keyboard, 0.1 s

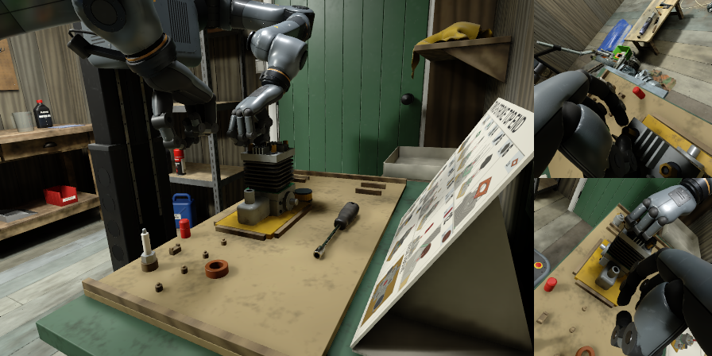R -131 86 510, 0 100 0, 49 0 87, 0, tips 17 35 107, 25 57 109, 6 44 75, -13 40 67. L -39 123 720, 0 100 -1, 79 0 62, 3, tips 18 -32 108, 25 -60 110, 6 -43 71, -13 -40 64. Base. Camera 301, -1 26 96, 100 5 0

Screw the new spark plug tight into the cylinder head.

L> ring 0 0 1
